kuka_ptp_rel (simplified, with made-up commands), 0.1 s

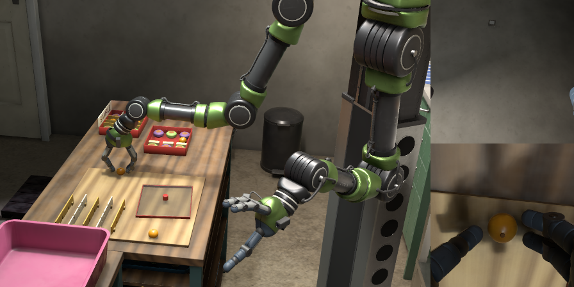R joints 32 15 76 12 -53 161, 553 -495 34, -1 0 -100, -96 29 0, 37, tips 0 -27 145, 12 26 147, -12 27 146. L joints 20 -15 135 0 -69 0, 531 383 334, 94 34 0, 0 0 -100, 126, tips 0 75 145, 12 -74 147, -12 -74 147. Torso joints 679. Base. Camera 946 1251 1023, -35 -82 -45, -92 38 3

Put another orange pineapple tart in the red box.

R: PTP_REL {A1 0.11, A2 0.02, A3 -0.18, A4 0.11, A5 0.14, A6 -0.18}
R: GRIP(37.2)
